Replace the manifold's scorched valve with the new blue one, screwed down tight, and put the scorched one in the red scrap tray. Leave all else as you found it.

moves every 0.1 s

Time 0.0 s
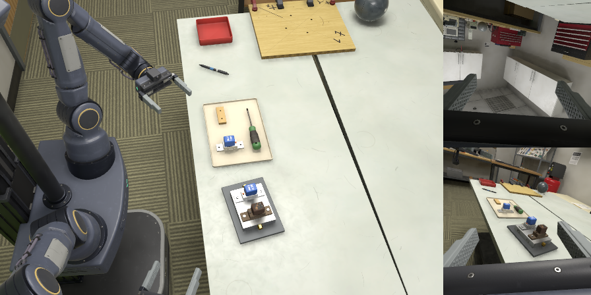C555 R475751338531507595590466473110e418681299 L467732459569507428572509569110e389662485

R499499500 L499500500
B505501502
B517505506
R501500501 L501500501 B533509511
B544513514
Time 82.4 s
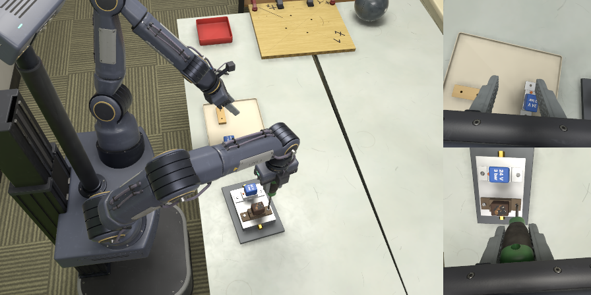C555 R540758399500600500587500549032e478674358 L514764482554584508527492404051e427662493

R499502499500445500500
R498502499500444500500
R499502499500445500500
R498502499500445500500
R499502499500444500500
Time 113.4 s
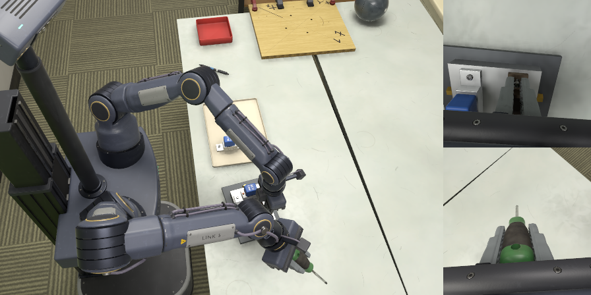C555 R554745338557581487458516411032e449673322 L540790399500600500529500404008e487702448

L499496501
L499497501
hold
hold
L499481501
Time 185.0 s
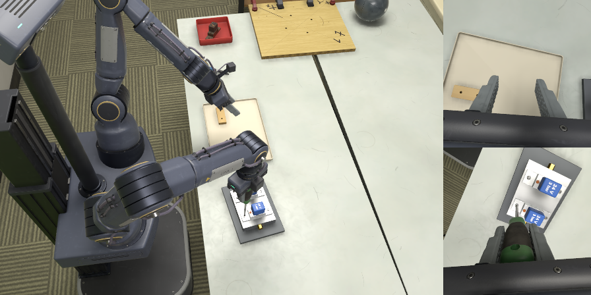C555 R520759393500600500572500569033e466668346 L514765482554584508527492404051e428663497

R499502499501507500500
hold
R499502499500504500500
R499498500500499500500
R499493500500492500500
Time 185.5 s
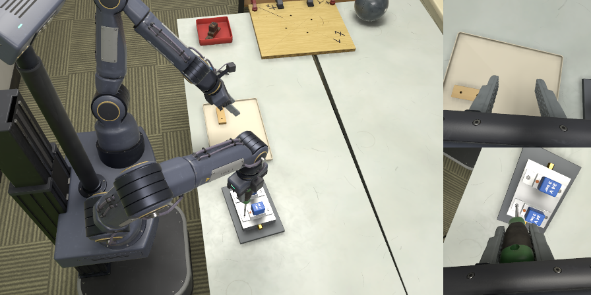C555 R520759393500600500571500570032e465668346 L514765482553584508527492404051e428663497

R499487499500484500500
R499483499500478500500
R499484500500470500500
R499485500500462500500
R499485500500458500500
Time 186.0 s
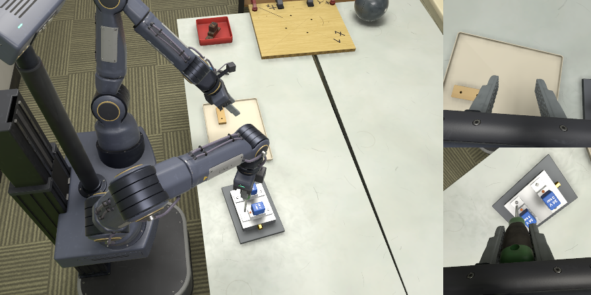C555 R520751393500600501526499596032e464668344 L514765482554584508527492404051e428663497

R500485500500458500500
R500486500500458500500
R502487500500457500500e505504494
R504490501499458500500e508506494
R506493501499458500500
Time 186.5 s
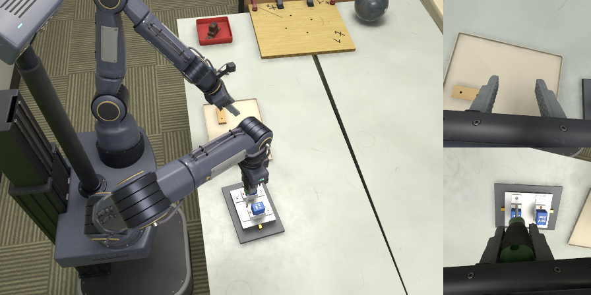C555 R522745393500600500452500588032e465669342 L514765482554584508527492404051e428663497

R508495502500458500500
R510497503500458500500
R511498504500458500500
R512499503500458499500
R513499503500458499500
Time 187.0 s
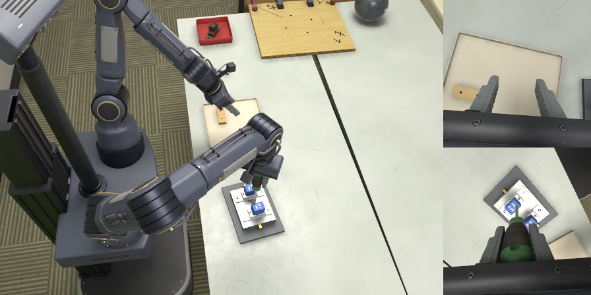C555 R528744395500600500404500529032e471674341 L514765482554584508527492404051e428663497

R513500504500458500500
R513500504500457500500e519515498
R513499503500457500500
R513499503500458499500
R512500503500458499500
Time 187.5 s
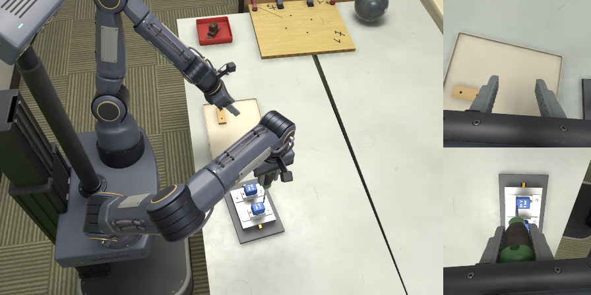C555 R535744397500600500411500455032e480680340 L514765482554584508527492404051e428663497

R511501503500458500500
R510502503500457500500
R507505502500457500500
R504507501501459500500e512515495
R502508501501463500500
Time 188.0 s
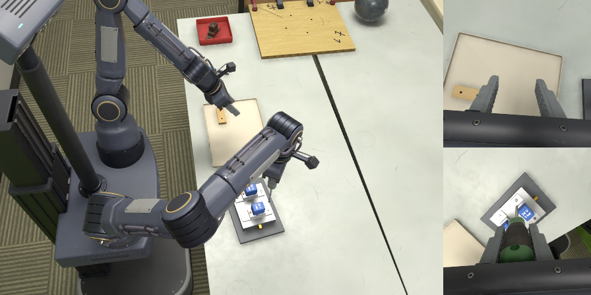C555 R540747398499600501467500406032e487687340 L514765482554584508527492404051e428663497

R501507500500472499500
R500504500500484499500
R499501500500494500500
hold
hold
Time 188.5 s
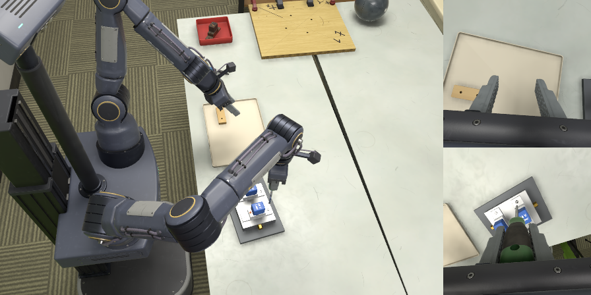C555 R540749398500600500487500401032e488689339 L514765482554584508527492404051e428663497

R499510500500498500500
R498519500500496500500
R498521500
R499515500500498499500
R499511500
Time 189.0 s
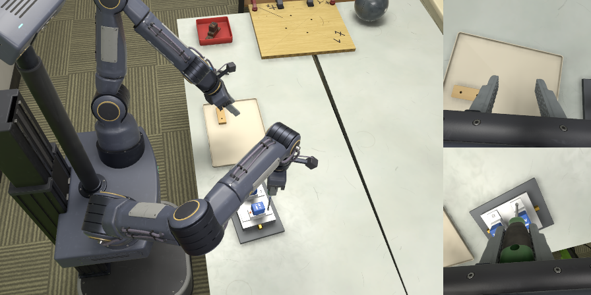C555 R540757398500600500491500400032e490692338 L514765482553584508527492404051e428663497

R499507500
R499503500
hold
hold
R499501500500522500500
R498501499500543500500e497494504
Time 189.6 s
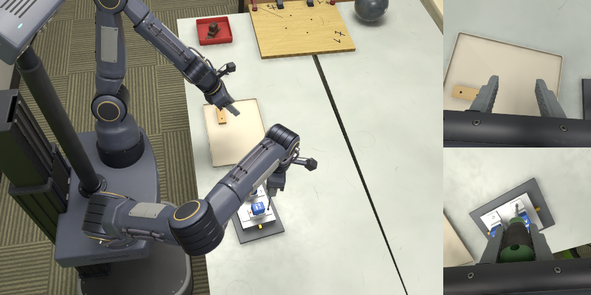C555 R540758398500600500481500402032e490691338 L514765482554584508527492404051e428663497

R498501499500554500500
R498501499500555500500
R498501500500554501500
R498501500500554500500
R498501500500554500500e496492508
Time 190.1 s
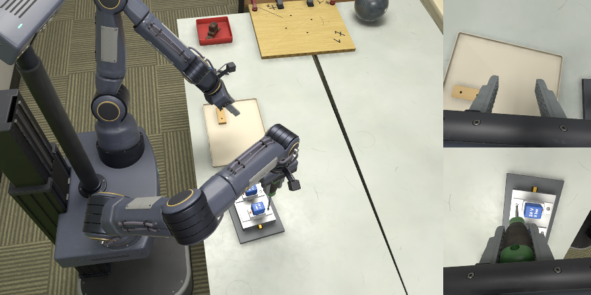C555 R539758398500600500408500460032e486686342 L514765482554584508527492404051e428663497

R498501500500555500500
R498501500500556501500
R498501501500555501500
R498501501500554501500
R498501501500555500500e497494508
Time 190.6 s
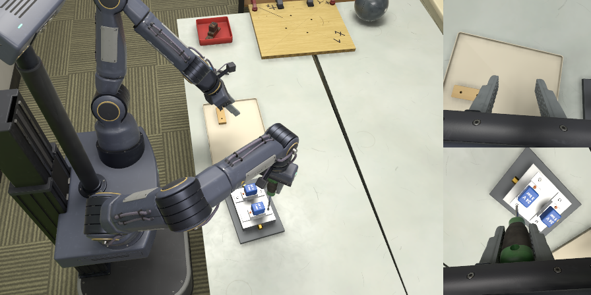C555 R539758398500600500415500553032e483681346 L514765482554584508527492404051e428663497

R498501501500556500500
R499501501501555501500
R499501500501556501500
R499501501500554500500
R499501501500554500500
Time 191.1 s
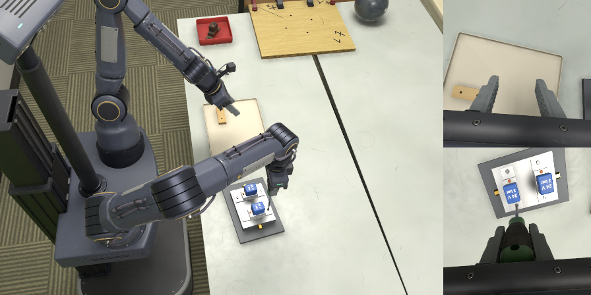C555 R539758399500600500498500600032e481677351 L514765482554584508527492404051e428663497

R499501501500555500500
R499502500501555500500e498497508
R499502500501555500500
R500502500501554500500
R500502500500555500500
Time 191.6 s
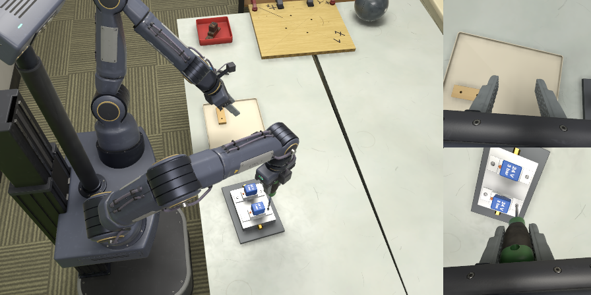C555 R540758399500600500581500558032e479675356 L514765482554584508527492404051e428663497

R500502500500556500500
R499502500501551500500
R499502500501533500500
R499501500500514500500
R499501500500503500500
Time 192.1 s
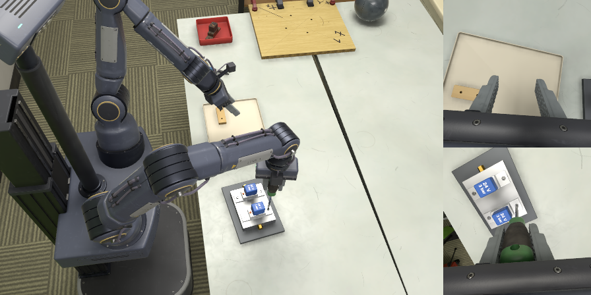C555 R540758399500600500600500493032e477673360 L514765482554584508527492404051e428663497

hold
hold
R499498500
R499495500500496500500
R498494500500478500500
R498496500500459500500e504504489
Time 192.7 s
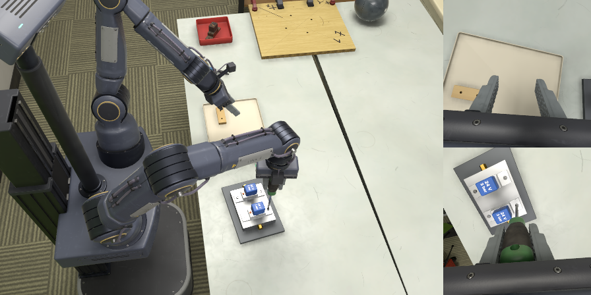C555 R540757399500600500600500506032e477673360 L514765482554584508527492404051e428663497

R498499500500448500500
R499500499500446500500
R498499500500446500500
R498499500500446500500
R498499500500446500500
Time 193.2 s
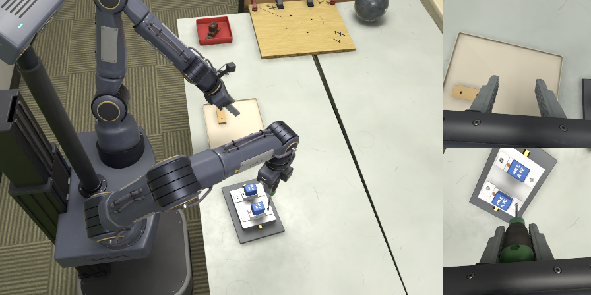C555 R539757399500600500553500585032e479675354 L514765482554584508527492404051e428663497

R498499499500446500500e507508489
R498499499500447500500
R499499499500447500500
R499499499500446500500
R499499498499446500500
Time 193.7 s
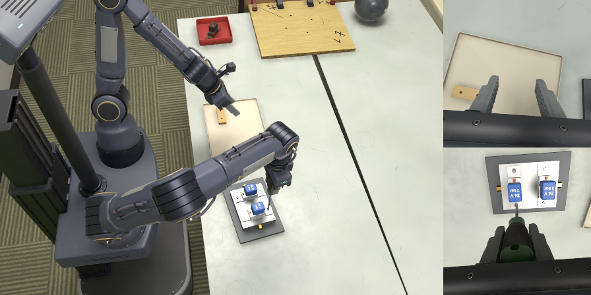C555 R539757399500600500459500591032e481679349 L514765482554584508527492404051e428663497

R499500499499446500500
R499500499500446500500e507510490
R499499499500446500500
R499499499500446500500
R500499500500446500500
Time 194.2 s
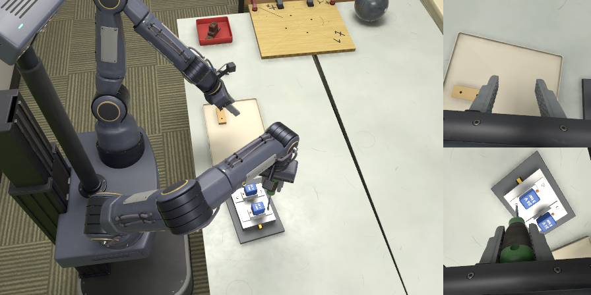C555 R539757398500600500401500516032e484683344 L514765482554584508527492404051e428663497

R500499499500446500500
R500499499500447500500e508512491
R500500499500446500500
R500500499500445500500
R500499500500446500500
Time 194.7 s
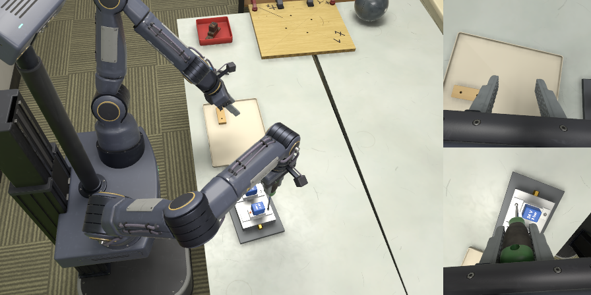C555 R540757398500600500432500427032e488688340 L514765482554584508527492404051e428663497

R500498501500447500500
R500499501500450499500e507512494
R499503500500468500500
R499506500501491500500
R499505500500520500500
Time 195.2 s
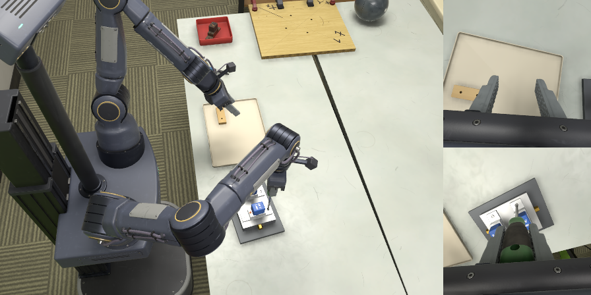C555 R540758398500600500491500400032e490693338 L514765482554584508527492404051e428663497

R498502499500542500500
R498501499500553500500
R498501499500555500500
R498501500500555500500e496492507
R498501500500555500500
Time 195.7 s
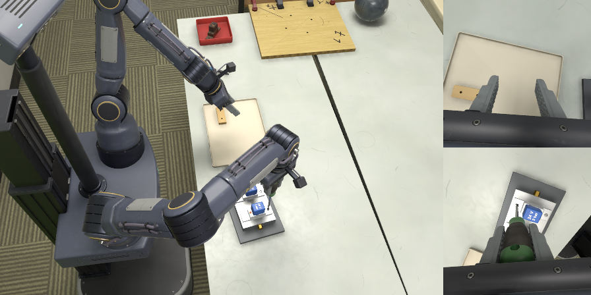C555 R540758398500600500418500442032e487687341 L514765482554584508527492404051e428663497

R498501500500555500500
R498501500500554501500
R498501501500555501500
R498501501500555500500
R498501501500555500500e497494508
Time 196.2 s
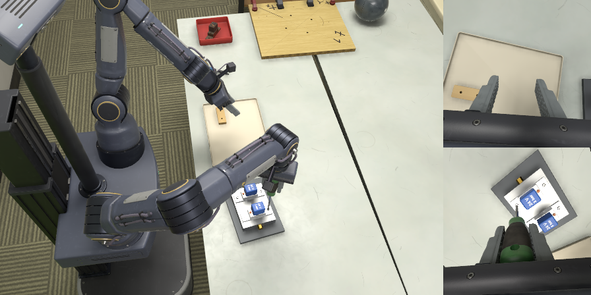C555 R539758398501600500407501536032e484682345 L514765482554584508527492404051e428663497

R498501500500555501500
R499501500501555501500
R498501501501555500500
R499501501500555500500
R499501501500555501500
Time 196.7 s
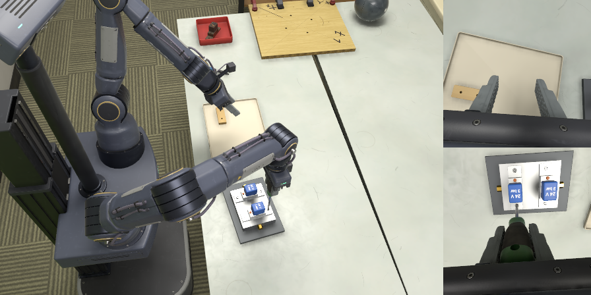C555 R539758399501600500478500597032e481678350 L514765482554584508527492404051e428663497

R500501501501555501500
R499501501500555500500e498496508
R499501501500554500500
R499501500501555500500
R500501500501556500500
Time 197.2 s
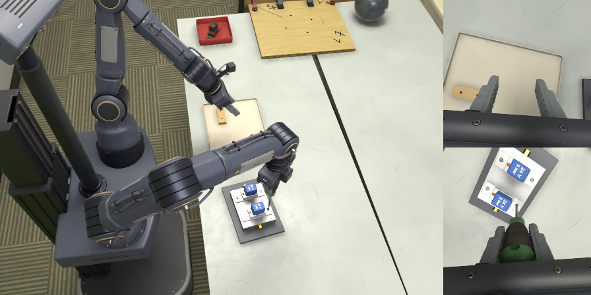C555 R539758399500600500569500573032e479675355 L514765482554584508527492404051e428663497

R500502500500555500500
R500502499500555500500
R499501499500552500500
R499498499500533500500
R499495500500510500500
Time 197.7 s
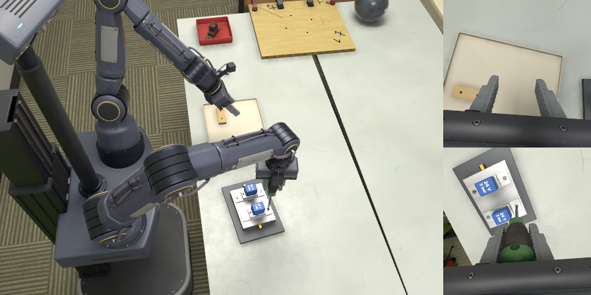C555 R540758399500600500600500495032e477673360 L514765482553584508527492404051e428663497

R498494500500481500500
R498496500500459500500e505504490
R498499500500448500500e506506488
R499500499500446500500
R498499500500446500500
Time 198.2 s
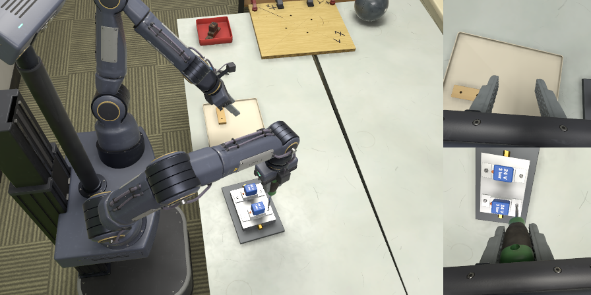C555 R540757399500600500581500558032e478674356 L514765482553584508527492404051e428663497

R498499500500446500500
R498499499500446500500
R499499499500446500500
R499499499500445500500e507508488
R499499499500446500500
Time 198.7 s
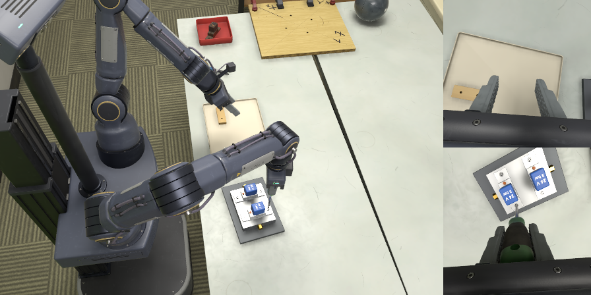C555 R539757399500600500496500600032e481677351 L514765482554584508527492404051e428663497

R498499499500446500500
R498499499500446500500
R499499499500447500500
R500499499500446500500
R500499499500445500500e507511490
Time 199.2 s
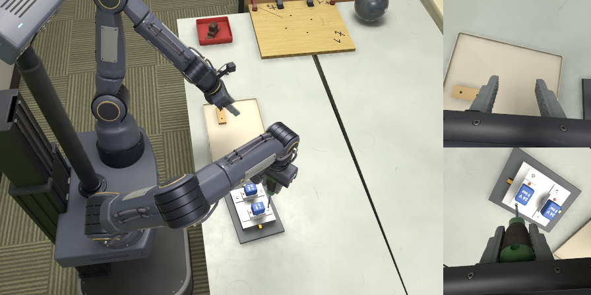C555 R539757398500600500415499553032e483681346 L514765482554584508527492404051e428663497

R499500499500445499500
R500500499500445499500
R500499499500446500500
R500499499500447500500
R500499500500447500500e508512492
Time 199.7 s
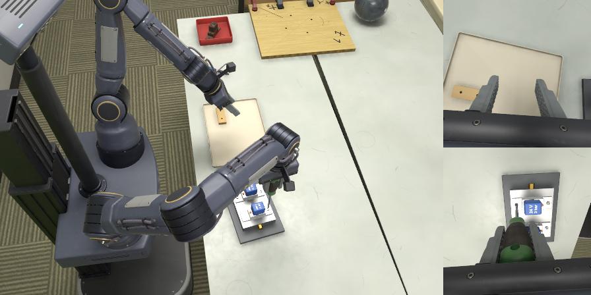C555 R539757398500600500409500458032e486686342 L514765482554584508527492404051e428663497

R499499500500447500500
R500499500500446500500
R500499500500446499500
R500499500500449499500e507512494
R499500500500467500500
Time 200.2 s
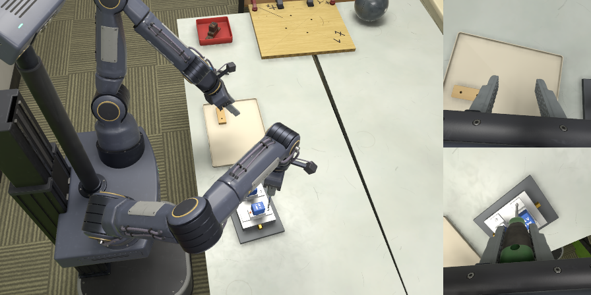C555 R540757398500600500482500402032e489691338 L514765482554584508527492404051e428663497

hold
R499499500500498500500
hold
hold
R499503500
R499506500500504500500
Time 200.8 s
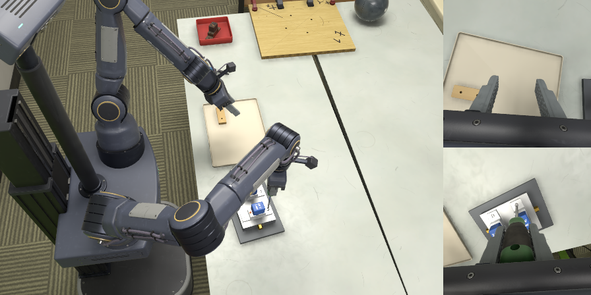C555 R540757398500600500493500400032e490692338 L514765482554584508527492404051e428663497

R499505500500522500500
R498501499500541500500
R498501499500551500500
R498501500500555500500e496491507
R498501500500556501500
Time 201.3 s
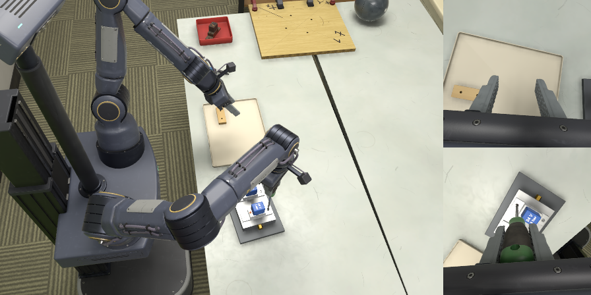C555 R540758398500600500431500427032e488688340 L514765482554584508527492404051e428663497

R498501500500555501500
R498501500500555500500
R497501500500554500500
R498501500500555501500e496494508
R498501501500555501500
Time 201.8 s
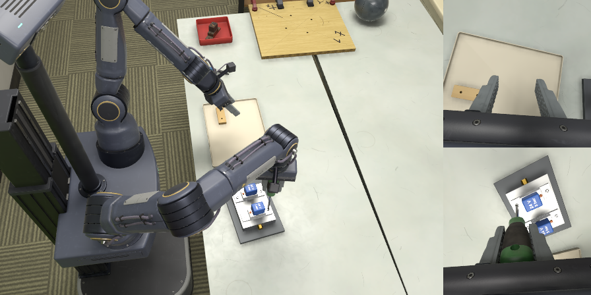C555 R539758398501600500401501517032e485683344 L514765482553584508527492404051e428663497

R498501501500555501500
R498502501500556500500
R498501501500555500500
R499501501501554501500e498495508
R499502500501555501500
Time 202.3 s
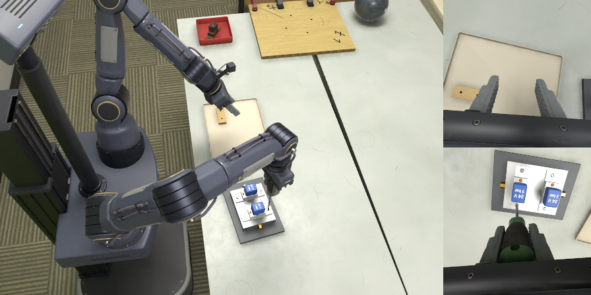C555 R539758398501600500459501591032e482679349 L514765482554584508527492404051e428663497

R499502501501555501500
R499502501500554500500
R499502501500556500500
R499502501501555500500e498496508
R499502500501556500500
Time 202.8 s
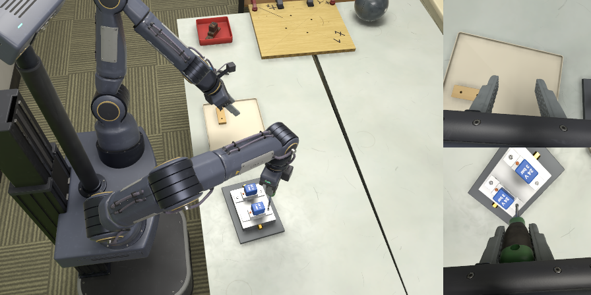C555 R539758399500600499553500585032e480676354 L514765482554584508527492404051e428663497

R500502500501555500500
R500502500500554500500
R500502500500554500500
R499501499500551500500
R499498499501533500500
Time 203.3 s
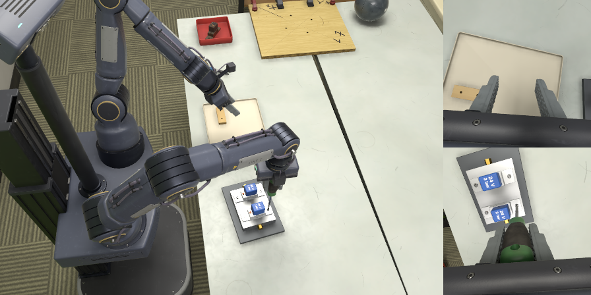C555 R540758399500600500600500505032e477673360 L514765482553584508527492404051e428663497

R499495500500510500500
R498494500500481500500
R498496501500459500500e504505490
R499499500500447500500
R499500500500445500500
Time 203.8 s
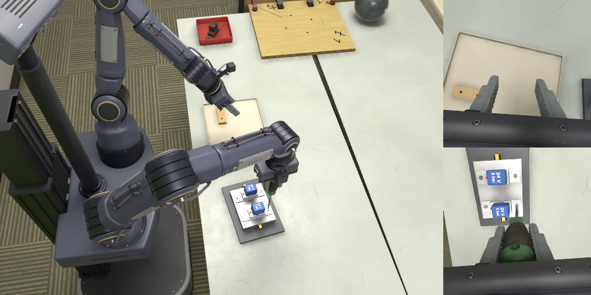C555 R540757399500600500591500542032e478674357 L514765482554584508527492404051e428663497

R498499499500447500500
R498499499500446500500
R498499499500445500500
R498499500500446500500e506507489
R498499499500445500500
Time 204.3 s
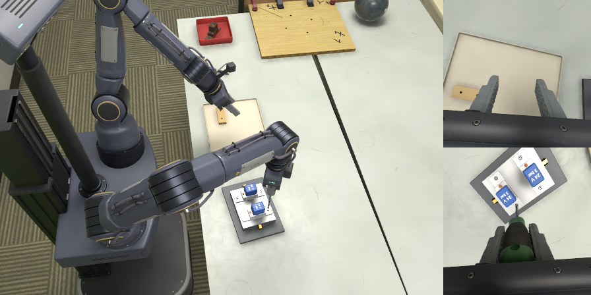C555 R539757399500600500516500599032e480676352 L514765482554584508527492404051e428663497

R499499499500446500500
R499499499500446500500
R499499499500446500500
R499500499500447500500
R499500499500446500500e507510489
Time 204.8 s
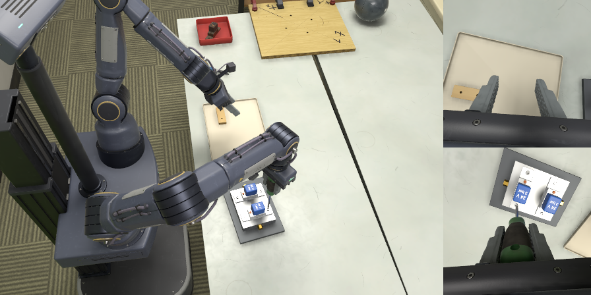C555 R539757398500600500427500569032e482680347 L514765482554584508527492404051e428663497

R499499499500446500500
R500499499500446500500
R500499499500446500500
R500499499500446499500
R500499499500447499500e507511491
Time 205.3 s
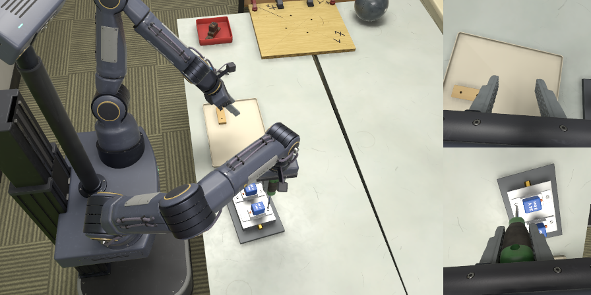C555 R539757398500600500403500477032e485684343 L514765482554584508527492404051e428663497

R500499500500446500500
R500500500500446500500
R500500500500445500500
R499499500500446500500
R500499500500449500500e508513494
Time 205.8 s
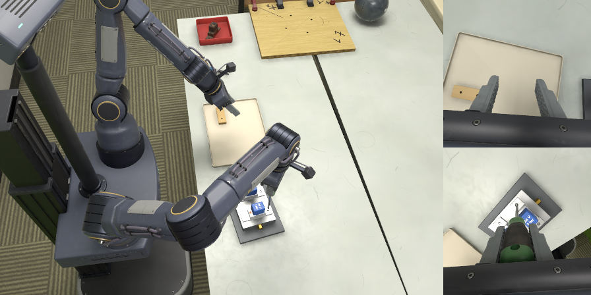C555 R540757398500600500465500406032e489690339 L514765482554584508527492404051e428663497

R500503500500468500500
R499506500500491500500
R498504500500519500500
R498501499500542500500
R498501499500552500500
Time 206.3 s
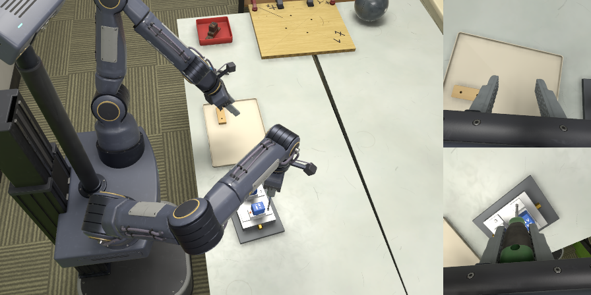C555 R540758398500600500465500406032e489691339 L514765482554584508527492404051e428663497

R498501500500555500500e495491507
R498501500500556500500
R498501500500556500500
R498501500500555500500
R498501500500555501500
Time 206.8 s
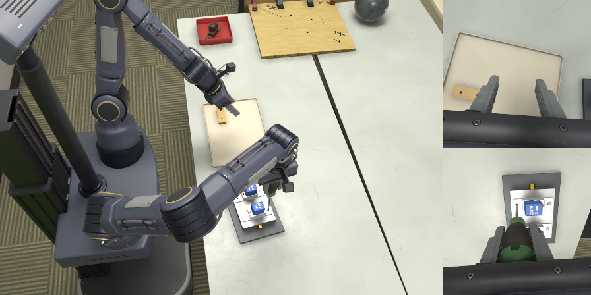C555 R539758398501600500403501477032e486685342 L514765482554584508527492404051e428663497

R498502500500556501500e497493508
R498502501500555500500
R498502501500555500500
R498502501500554501500
R499502501501555501500
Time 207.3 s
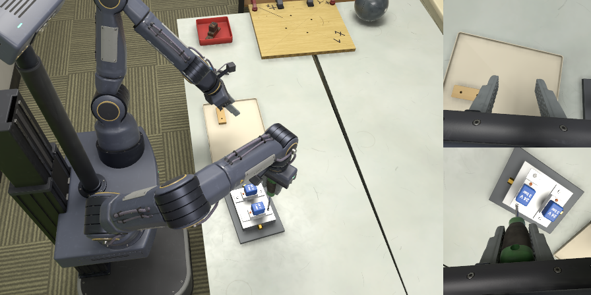C555 R539758398500600500427501568032e483680347 L514765482554584508527492404051e428663497

R499502501501556500500e497496508
R499502501501555500500
R499502501501554500500
R499502501501555500500
R499502501500556500500
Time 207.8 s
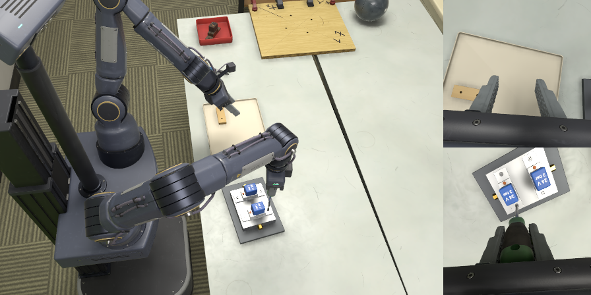C555 R539759399501600500517500599032e480677352 L514765482554584508527492404051e428663497

R500502501501555501500
R500502500501555501500
R500502500501554500500e498497508
R499502500500554500500
R499502500500556500500
